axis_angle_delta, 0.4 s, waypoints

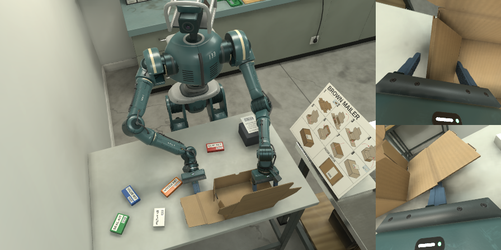R 587 -160 19, 89 -4 -46, -12 -98 -14, 0. L 655 139 31, 36 -4 -93, -4 -100 3, 85. Base. Camera 1217 -277 1284, -64 11 -76, 25 96 -8

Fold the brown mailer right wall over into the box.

right position: 0.0 0.0 0.0
left position: -0.8 -1.7 0.2; rotation: 0.92 0.39 0.03 11.6
base: 0.0 0.0 0.0
